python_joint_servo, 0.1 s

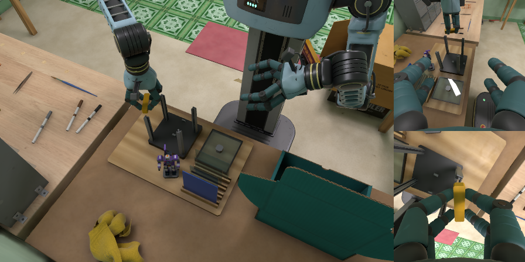R joints 78 52 -75 105 -98 97 -64, 474 -220 183, 3 -1 -100, 43 -90 2, 10, tips 19 -13 130, 19 13 131, -19 13 131, -19 -13 131. L joints 12 16 -2 137 -104 96 -118, 378 58 286, 18 -86 -47, -98 -21 0, 83, tips 19 50 131, 19 -50 131, -19 -50 131, -19 50 131. Torso joints 696. Base. Camera 884 183 870, -47 -27 -84, -46 89 -3
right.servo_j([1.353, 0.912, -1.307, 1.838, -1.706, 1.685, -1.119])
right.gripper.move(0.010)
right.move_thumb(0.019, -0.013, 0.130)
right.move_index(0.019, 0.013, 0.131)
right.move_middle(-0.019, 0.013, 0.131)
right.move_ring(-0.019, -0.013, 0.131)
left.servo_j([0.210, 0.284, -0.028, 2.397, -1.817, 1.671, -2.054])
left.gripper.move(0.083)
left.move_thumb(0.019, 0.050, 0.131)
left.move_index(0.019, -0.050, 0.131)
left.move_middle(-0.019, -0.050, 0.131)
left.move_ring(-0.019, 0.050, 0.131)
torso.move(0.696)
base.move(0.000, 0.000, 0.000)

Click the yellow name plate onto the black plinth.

right.servo_j([1.349, 0.908, -1.317, 1.961, -1.699, 1.687, -1.402])
right.gripper.move(0.000)
right.move_thumb(0.019, -0.002, 0.126)
right.move_index(0.019, -0.005, 0.122)
right.move_middle(-0.019, -0.006, 0.122)
right.move_ring(-0.019, 0.006, 0.122)
left.gripper.move(0.084)
left.move_thumb(0.019, 0.050, 0.132)
